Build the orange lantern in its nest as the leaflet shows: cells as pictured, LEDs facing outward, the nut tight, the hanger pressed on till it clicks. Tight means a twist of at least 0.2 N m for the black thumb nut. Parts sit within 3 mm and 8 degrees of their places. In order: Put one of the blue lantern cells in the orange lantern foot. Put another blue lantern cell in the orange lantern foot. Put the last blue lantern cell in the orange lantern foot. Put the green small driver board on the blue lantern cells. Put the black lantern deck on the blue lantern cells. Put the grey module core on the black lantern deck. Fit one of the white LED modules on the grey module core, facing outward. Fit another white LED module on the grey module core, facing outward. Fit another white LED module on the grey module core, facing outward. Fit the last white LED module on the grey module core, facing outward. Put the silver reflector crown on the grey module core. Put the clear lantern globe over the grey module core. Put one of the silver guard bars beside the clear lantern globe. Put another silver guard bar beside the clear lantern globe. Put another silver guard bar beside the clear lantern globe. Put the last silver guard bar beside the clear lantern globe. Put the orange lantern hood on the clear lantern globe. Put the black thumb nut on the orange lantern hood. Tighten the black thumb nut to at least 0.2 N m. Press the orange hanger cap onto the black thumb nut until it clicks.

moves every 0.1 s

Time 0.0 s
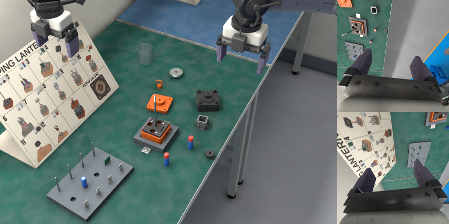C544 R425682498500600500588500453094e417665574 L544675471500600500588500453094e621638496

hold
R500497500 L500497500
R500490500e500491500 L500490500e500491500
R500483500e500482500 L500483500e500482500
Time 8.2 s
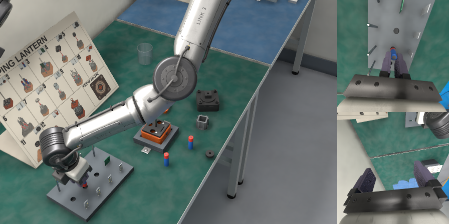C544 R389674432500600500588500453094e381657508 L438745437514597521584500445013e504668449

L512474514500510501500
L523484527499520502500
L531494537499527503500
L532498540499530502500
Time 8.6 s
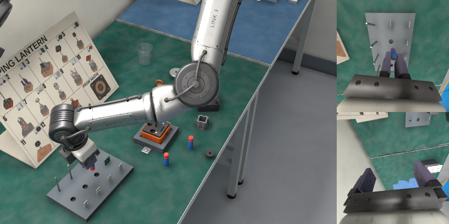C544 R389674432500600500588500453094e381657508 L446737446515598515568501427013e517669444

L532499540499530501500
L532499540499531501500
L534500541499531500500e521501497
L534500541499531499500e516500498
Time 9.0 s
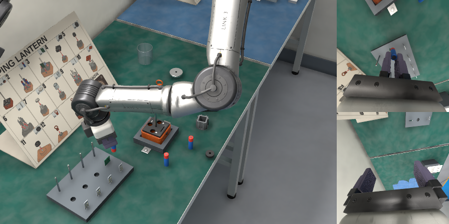C544 R389674432500600500588500453094e381657508 L458736461518598507536500407013e528671443

L533499540499530499500e512500499
L532499540500530498500
L532499539500530497500
L530499538500529496500
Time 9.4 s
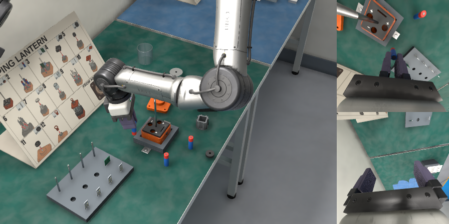C544 R389674432500600500588500453094e381657508 L473736480521598496487499401013e532671443

L526500533500524496500
L521501527500519497500
L514504517500513498500
L507507509500507499500
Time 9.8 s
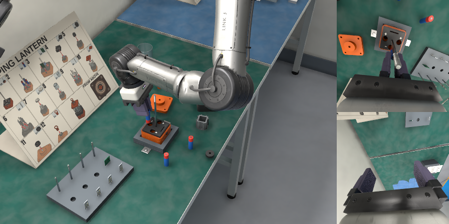C544 R389674432500600500588500453094e381657508 L482736491523597489459500409013e532673445

L502506503
hold
hold
hold
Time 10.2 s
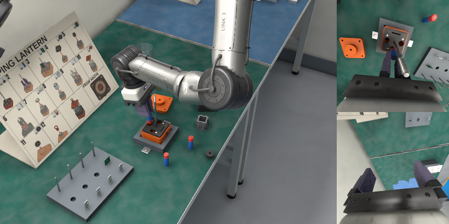C544 R389674432500600500588500453094e381657508 L482738492523597489457500410013e532673446

L500503500
L501506500
L501507500
L500506500
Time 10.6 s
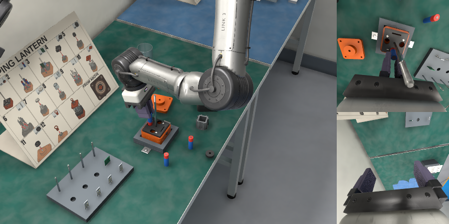C544 R389674432500600500588500453094e381657508 L482740492523597489457500409013e532674447

L499504500
hold
hold
hold
L500505500
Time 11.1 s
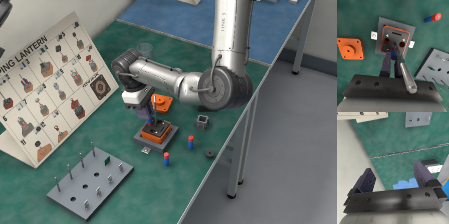C544 R389674432500600500588500453094e381657508 L482741492523597489457500410013e532674447

L500511500
L500515500
L500515500
L500513500e497502503
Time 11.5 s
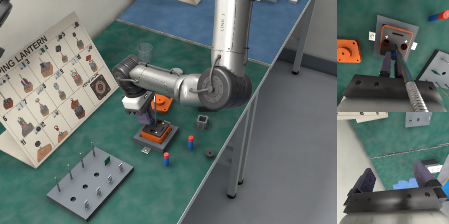C544 R389674432500600500588500453094e381657508 L482746492523597489457500410013e532675449

L500510500e497501501
L500506500
hold
hold
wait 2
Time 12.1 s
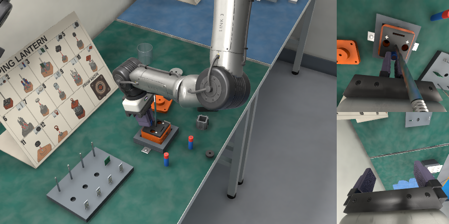C544 R389674432500600500588500453094e381657508 L482749492523597489457500410013e531676449

L501502500500500500510
L501502500500500500507
hold
hold
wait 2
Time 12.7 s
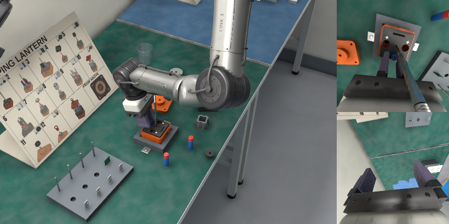C544 R389674432500600500588500453094e381657508 L482749492523597489457500410020e531676449

hold
hold
hold
L500492500
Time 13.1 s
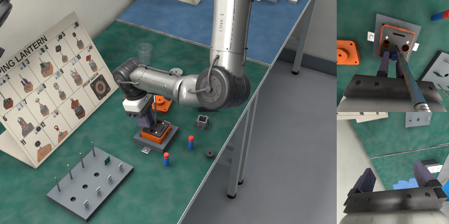C544 R389674432500600500588500453094e381657508 L482749492523597489457500410020e531676449

L500482500
L500468499
L500457500500500500510
L500449500
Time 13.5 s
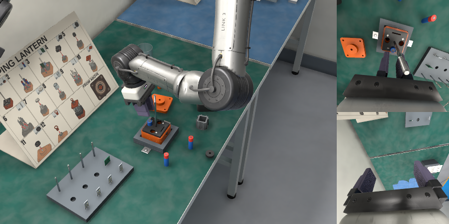C544 R389674432500600500588500453094e381657508 L482737492523597489457500410020e532673446

L501445500e496486485
L503445498500502499500e490480479
L507450496500506500500e482469471
L516465493501513500500e488465469
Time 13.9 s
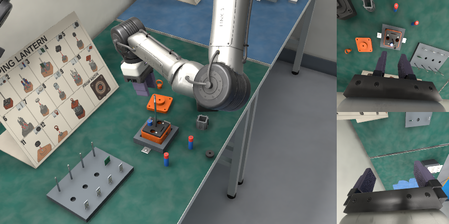C544 R389674432500600500588500453094e381657508 L484713491521597488452499412030e529665437

L526481489501520500500e503469473
L534496486501524500500e518476479
L538505485501527500500e527481483
L538513484500528500500e533485488
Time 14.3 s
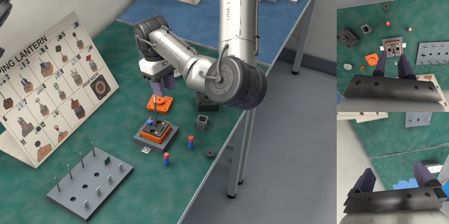C544 R389675432500600500588500453094e381657508 L498712486516597482425500434030e534654428

L537518485499528500500
L536525486499527499500e534491496
L532532487499524499500e542501505
L523541491499517499500e545514516
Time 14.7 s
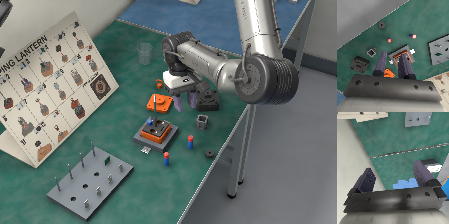C544 R389674432500600500588500453094e381657508 L511721481509597477407500462030e549651427

L514546495499510500500e538522524
L505548498e528525526
L502544499500501500500e514522522
L500534499e503516514
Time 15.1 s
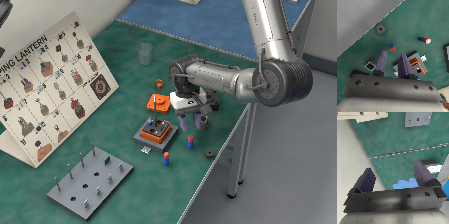C544 R389674432500600500588500453094e381657508 L515741479508597475404500471030e561660436

L499522500
L499511500
hold
hold
L500500500
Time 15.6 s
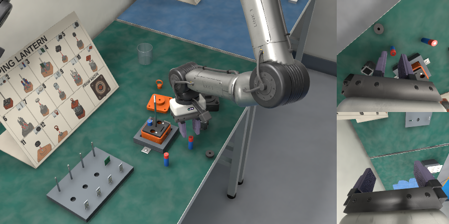C544 R389674432500600500588500453094e381657508 L514747479507597476404500471030e560663438

L500501500
L500505500
L501510500
L501512501
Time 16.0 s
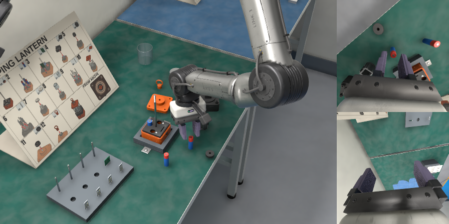C544 R389674432500600500588500453094e381657508 L515749479508597475404500471030e560663439

L500511501
L500506500
L500502499499500500500
L500500500
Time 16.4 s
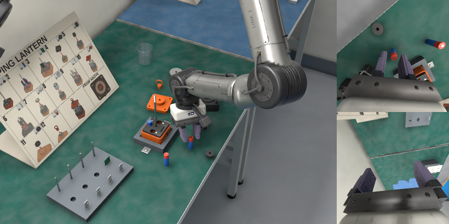C544 R389674432500600500588500453094e381657508 L515752479508597475404500471030e559665440

L500500501500500500480
hold
L500500499
hold
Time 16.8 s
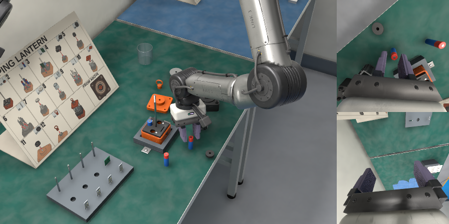C544 R389674432500600500588500453094e381657508 L515752479508597475404500471030e559665440

hold
hold
hold
hold
hold
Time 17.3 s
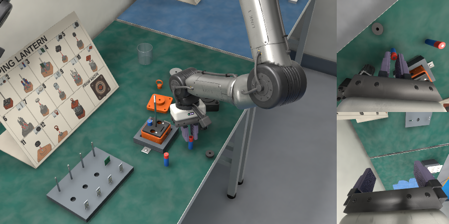C544 R389674432500600500588500453094e381657508 L515752479508597475404500471014e559665440

hold
hold
L500500500500500500497
L500500500500500500497
L500500500500500500497
L500500500500500500497
L500500500500500500506
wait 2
L500492501500501500500
L499483503500504500500
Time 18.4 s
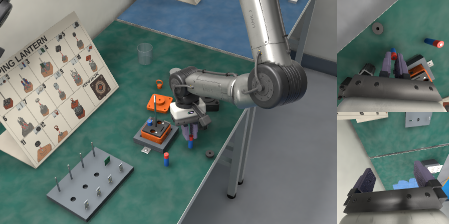C544 R389674432500600500588500453094e381657508 L515751480507597475404500471013e559664440

L497478508501510500500
L495478514501517500500e503498500
L494482518501522500500e500501502
L494486520501524500500e499504504
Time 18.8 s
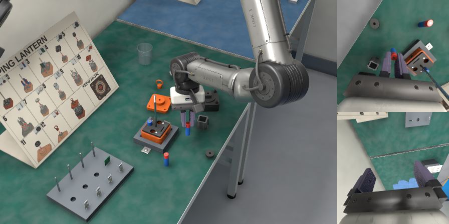C544 R389674432500600500588500453094e381657508 L513742485502597475400500493013e560663439

L491488519500525500500e496507505
L489489520500524500500e497509507
L483489520499524500500e491510507
L476490518499523501500
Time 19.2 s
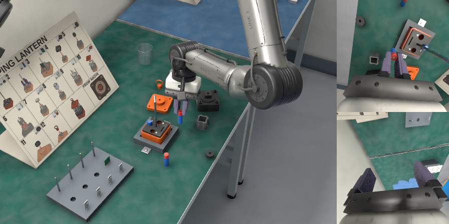C544 R389674432500600500588500453094e381657508 L507737494492597476405500532013e557667441

L466494512499516501500
L461498505500508500500
L469504501500503500500
L482507499
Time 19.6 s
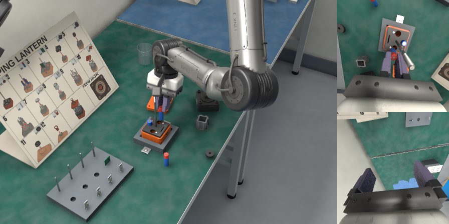C544 R389674432500600500588500453094e381657508 L494736496489597477409500543013e545670442

L494506499
L498502500
hold
hold
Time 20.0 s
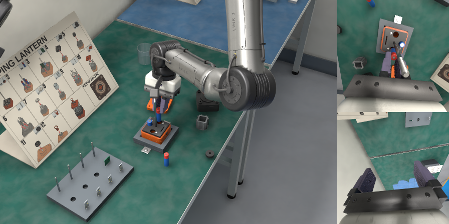C544 R389674432500600500588500453094e381657508 L492738496489597477410500543013e544670443

L501503500
L501506499
L500507499
L500506500
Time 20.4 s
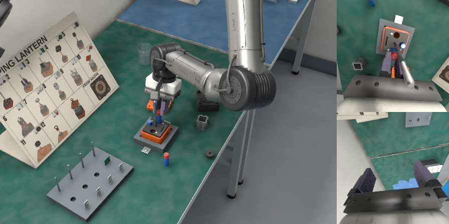C544 R389674432500600500588500453094e381657508 L492740495489597477409500543013e544671443

L500504501
hold
hold
hold
L500505500
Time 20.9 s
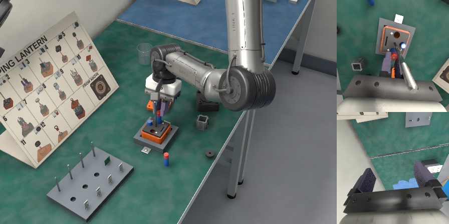C544 R389674432500600500588500453094e381657508 L492741495489597477409500543013e544671443

L500511500
L500515500
L500515500
L500513500
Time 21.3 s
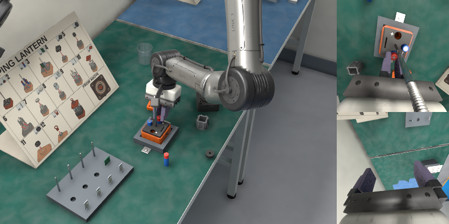C544 R389674432500600500588500453094e381657508 L492746495489597477409500543013e544672445

L500510500
L500506500
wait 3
L500501500500500500510
L500501500500500500507
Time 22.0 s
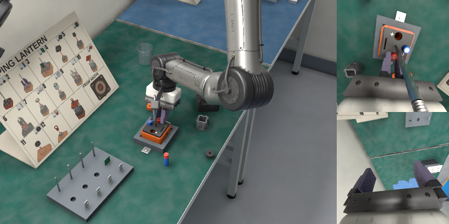C544 R389674432500600500588500453094e381657508 L492749495489596476409500543013e543673446

hold
hold
hold
hold
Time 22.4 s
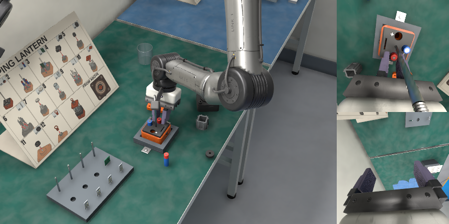C544 R389674432500600500588500453094e381657508 L492749495489596476409500543020e543673446

hold
hold
L500492500
L500483500
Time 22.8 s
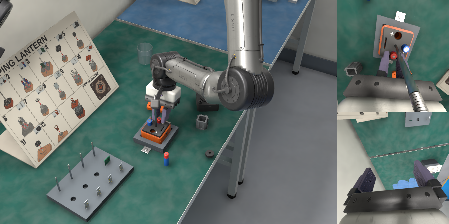C544 R389674432500600500588500453094e381657508 L492747495488596476410500543020e544673446

L500470500
L500460500500500499510
L500451500e498488486
L500447500500500500500e496488486
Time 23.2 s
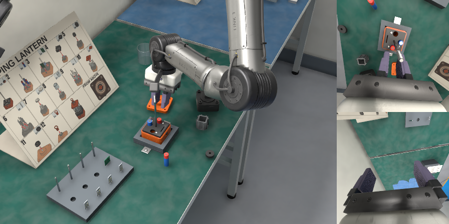C544 R389674432500600500588500453094e381657508 L492732496489597477410500543020e544669441

L500446499
L500450499500499500500
L500461496501495500500
L500474493502489500500
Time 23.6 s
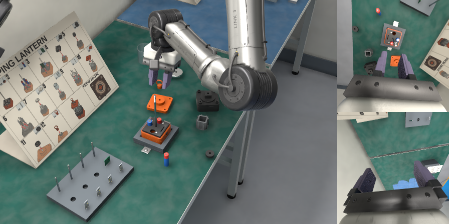C544 R389674432500600500588500453094e381657508 L492712495489597477408499540030e543665437

L501488488503483500500
L501498485504478500500
L501506480504470500500
L501510475504462500500
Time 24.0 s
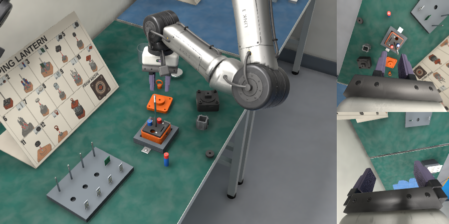C544 R389674432500600500588500453094e381657508 L493710487497598480400498503030e550665438

L501515471504455499500
L502518467503450498500
L501519466501448497500
L501519465499448497500
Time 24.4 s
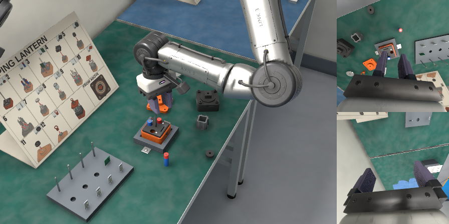C544 R389674432500600500588500453094e381657508 L494718474513598488423502436030e560666442

L501522466497449496500e508506510
L502525469496453495500
L501532477496465496500
L500539486496478498500
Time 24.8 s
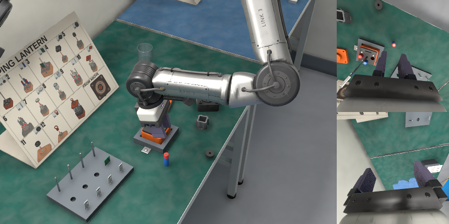C544 R389674432500600500588500453094e381657508 L494730462524597494472501404030e562670447

L501543494498490499500
L500542498
L500533500
L499522501
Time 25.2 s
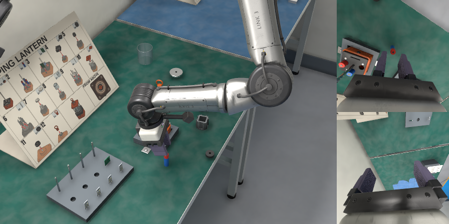C544 R389674432500600500588500453094e381657508 L495745462525597494478500403030e559674451

L500510500
L500503500
hold
hold
hold
